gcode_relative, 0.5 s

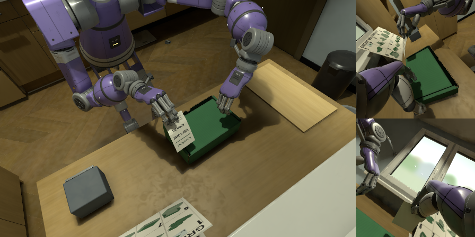R 559 -31 198, 77 13 -62, 61 10 79, 0, tips 15 43 124, 21 53 125, 4 54 125, -12 47 121. L 585 192 139, -2 13 -99, -17 98 13, 67, tips 15 -6 124, 21 -88 125, 4 -88 126, -12 -88 122. Base. Camera 927 -206 722, -54 28 -79, 57 82 -9

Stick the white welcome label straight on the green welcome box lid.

T1 G91 G1 X8.2 Y96.1 Z-10.7 A1.5 B-8.5 C0.4 S0.0
T2 G91 G1 X0.0 Y0.0 Z0.0 A0.0 B0.0 C0.0 S66.9
